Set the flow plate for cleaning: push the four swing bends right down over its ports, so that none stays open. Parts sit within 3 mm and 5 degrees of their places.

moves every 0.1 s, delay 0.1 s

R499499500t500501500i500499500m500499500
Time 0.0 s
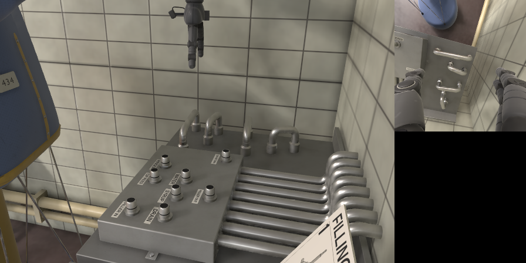C524 R498560556500600500508500600152t500408677i515590678m485590678e467453450

R505502498t500509500i500491500m500491500
R514506494500499500500t500512500i500488500m500488500
R527513488500498500500t500511499i500489499m500489499
R538518483500498500500t500508499i500490499m500490499
R545521481500497500500t500506500i500489500m500489500e512515496
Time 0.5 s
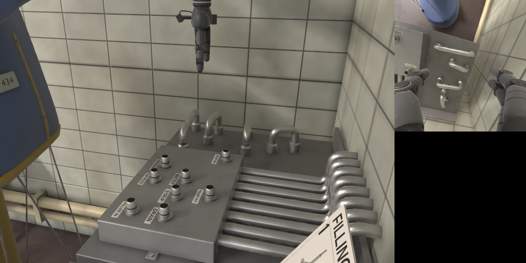C524 R506564552500600500506500600132t500421677i515576678m485576678e469456450

R547522480500497499500t500506500i500488500m500488500e511515497
R546522480500497499500t500506500i500488500m500488500e511516498
R545522481500497499500t500507500i500488500m500488500e512519500
R547521480500497499500t500508500i500488500m500488500e512520502
R547522480500497499500t500509500i500488500m500488500e512522504
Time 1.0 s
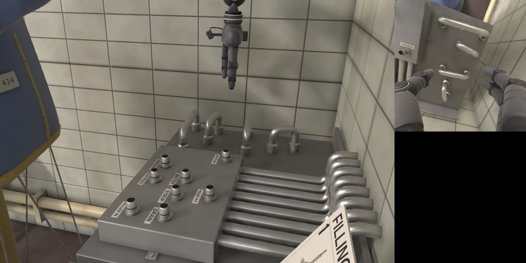C524 R531576542499600500500500600104t500432677i515558678m485558678e474464448

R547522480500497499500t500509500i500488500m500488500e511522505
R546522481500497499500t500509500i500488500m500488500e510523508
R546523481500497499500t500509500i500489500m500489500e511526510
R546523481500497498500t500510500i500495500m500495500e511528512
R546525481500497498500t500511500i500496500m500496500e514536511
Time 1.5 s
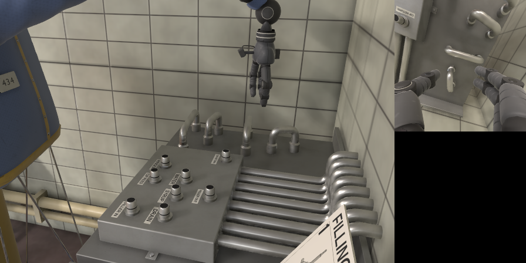C524 R556588532499600500495500600072t500446677i515541678m485541678e480475451

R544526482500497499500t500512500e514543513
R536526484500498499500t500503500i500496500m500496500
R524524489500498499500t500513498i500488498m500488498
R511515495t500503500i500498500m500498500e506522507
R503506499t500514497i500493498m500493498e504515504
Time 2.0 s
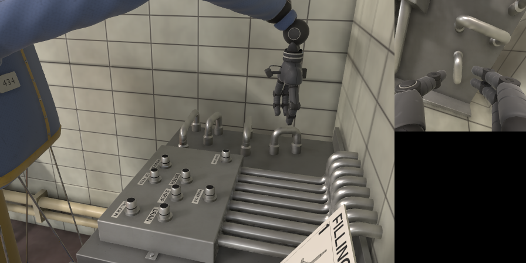C524 R575602524499600500490499600049t500461676i515532677m485532677e485491457

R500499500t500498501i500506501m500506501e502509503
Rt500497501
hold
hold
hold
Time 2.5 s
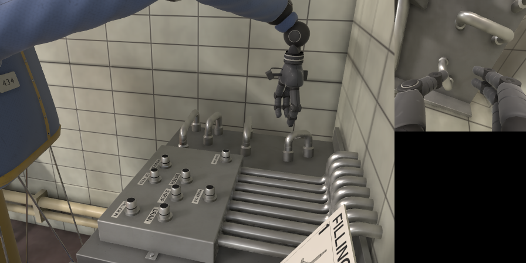C524 R576602524500600500490500600053t500461677i515537678m485537678e486494457

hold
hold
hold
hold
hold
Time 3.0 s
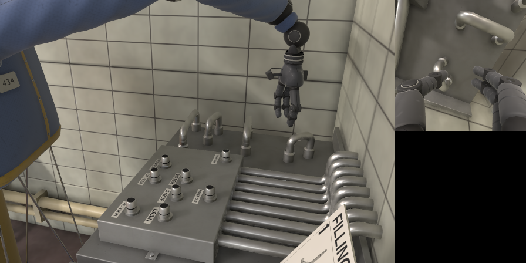C524 R576602524500600500490500600054t500461677i515537678m485538678e486494457

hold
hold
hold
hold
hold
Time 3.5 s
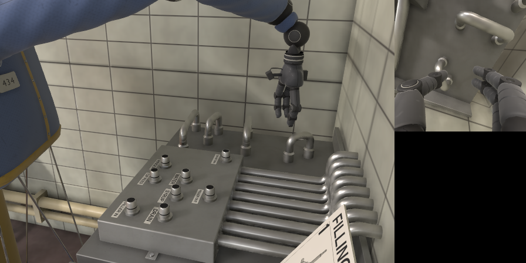C524 R576602524500600500490500600054t500461677i515537678m485538678e486494457

hold
hold
R500499499
R504498493500497499500
R509498485500492499500e504509500
R515498478500488500500e504512500
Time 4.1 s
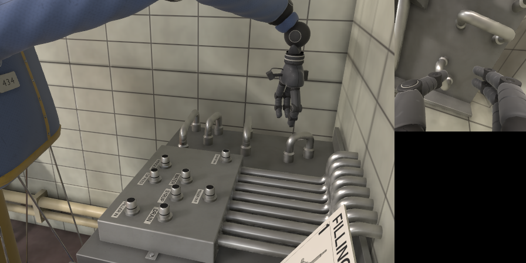C524 R576603523500600500489500599054t500461677i515538678m485538678e486494456

R517499476500485500500e504512502
R517498478500485500500
R513498482500488500500
R506499489500493499500
hold
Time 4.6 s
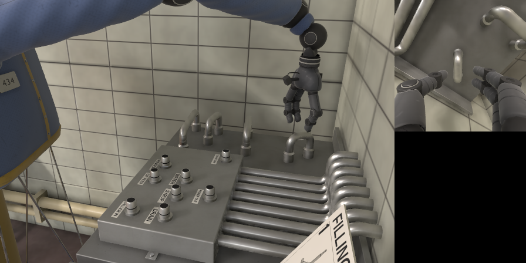C524 R585602512499600501466499594054t500461677i515538678m485538678e488496455

hold
R498498500499500500500
hold
R499499501
hold
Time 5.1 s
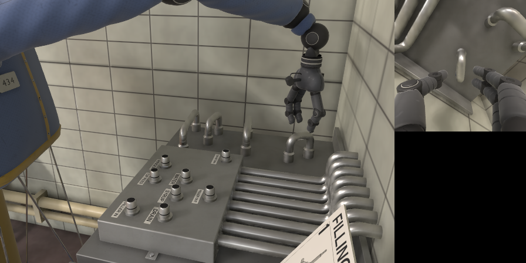C524 R586602511500600500463500593054t500461677i515538678m485538678e488496454

R498500500t500504500i500496500m500496500
R498506500t500505500i500495500m500495500
R498514501500501500500t500505500i500495500m500495500
R498521501t500505500i500495500m500495500
R499523500t500505500i500495500m500495500e507528500
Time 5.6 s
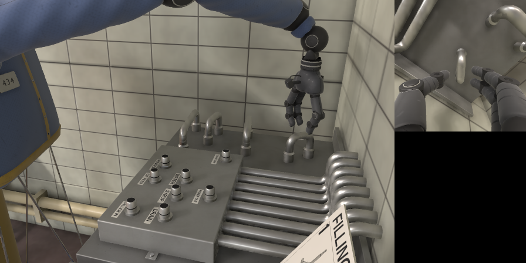C524 R586605511500600500464500593045t500465677i515533678m485533678e488498454

R499520500t500505500i500495500m500495500e506526500
R498515500t500505500i500495500m500495500e505523501
R498507500t500505500i500495500m500495500e502514503
Rt500505500i500495500m500495500
Rt500505500i500495500m500495500
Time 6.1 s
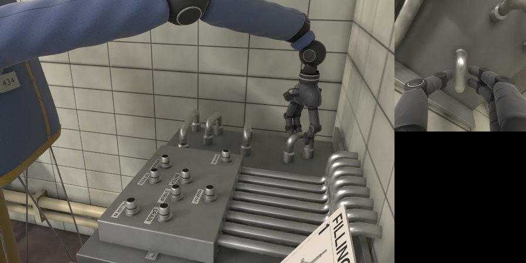C524 R586614512500600500464500593032t500472677i515527678m485527678e491506453

Rt500505500i500495500m500495500
Rt500505500i500495500m500495500
Rt500505498i500496498m500496498
Rt500517493i500487495m500487495
Rt500528486i500478491m500478491
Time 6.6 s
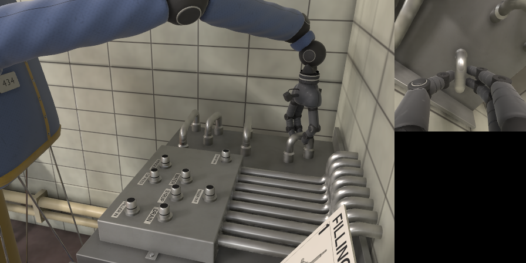C524 R586614512500600500464500593020t500478677i515521678m485521678e491506453

Rt500530484i500476490m500476490
Rt500530485i500475490m500475490
hold
hold
R497497500
R497496500
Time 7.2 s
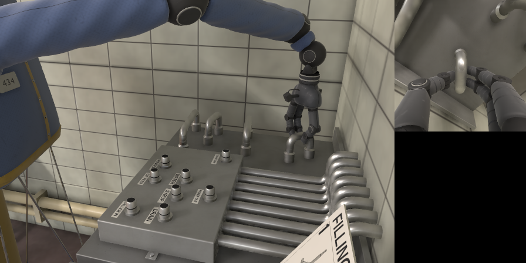C524 R586615512500600500464500593017t500481675i515520678m485521678e491506453

R497496500
hold
hold
R498486499500498500500
R496473498500496500500
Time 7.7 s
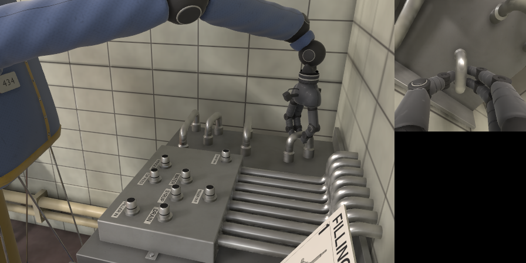C524 R585614512500600500464500593017t500481675i515520678m485521678e491505453

R491458494500493500500
R485450489500491500500
R477450481500490500500
R470456474500489500500
R464467468501489501500
